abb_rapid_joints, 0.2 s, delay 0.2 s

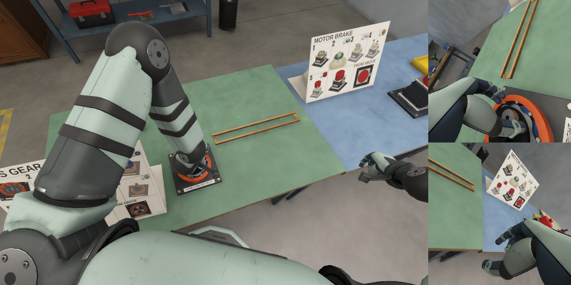R joints 148 31 -26 129 -10 24 -33, 420 -384 171, 1 0 -100, 98 -18 1, 20, tips 12 16 104, 13 62 105, 5 36 62, -8 34 55. L joints 114 -4 25 129 37 46 27, 403 116 77, 0 0 -100, -100 0 0, 47, tips 20 -4 105, 20 -64 105, 6 -64 106, -8 -34 55. Torso joints 801. Base. Head 12 60. Camera 120 9 717, 49 11 -87, 21 -98 0
T_ROB_R: MoveAbsJ [148.0,31.4,-25.8,128.6,-10.0,24.0,-32.8], vmax, fine, tool0;
T_ROB_R: g_MoveTo 20.2;
T_ROB_R: Set_thumb [12.5,16.5,104.1];
T_ROB_R: Set_index [12.7,62.2,105.1];
T_ROB_R: Set_middle [5.5,36.3,62.0];
T_ROB_R: Set_ring [-8.2,33.9,55.1];
T_ROB_L: MoveAbsJ [114.4,-4.0,24.7,128.6,37.3,46.1,27.3], vmax, fine, tool0;
T_ROB_L: g_MoveTo 47.3;
T_ROB_L: Set_thumb [20.1,-4.4,105.2];
T_ROB_L: Set_index [19.7,-64.2,104.8];
T_ROB_L: Set_middle [5.7,-64.4,105.6];
T_ROB_L: Set_ring [-8.2,-33.5,55.2];
Set_torso [801.0];
Set_base [0.0,0.0,0.0];
Set_head [11.9,60.0];

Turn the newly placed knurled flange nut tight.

T_ROB_R: MoveAbsJ [147.9,31.4,-25.7,128.2,-10.0,23.8,-32.7], vmax, fine, tool0;
T_ROB_R: g_MoveTo 20.6;
T_ROB_R: Set_thumb [12.6,16.4,104.1];
T_ROB_R: Set_index [12.8,61.5,105.1];
T_ROB_R: Set_middle [5.5,36.2,62.0];
T_ROB_R: Set_ring [-8.1,34.1,54.9];
T_ROB_L: MoveAbsJ [116.0,-3.9,25.2,129.7,37.5,45.3,27.5], vmax, fine, tool0;
T_ROB_L: g_MoveTo 40.4;
T_ROB_L: Set_thumb [12.2,-13.3,105.0];
T_ROB_L: Set_index [19.6,-63.6,104.7];
T_ROB_L: Set_middle [5.7,-64.4,105.7];
T_ROB_L: Set_ring [-8.2,-33.6,54.9];
Set_base [-0.3,0.3,0.0];
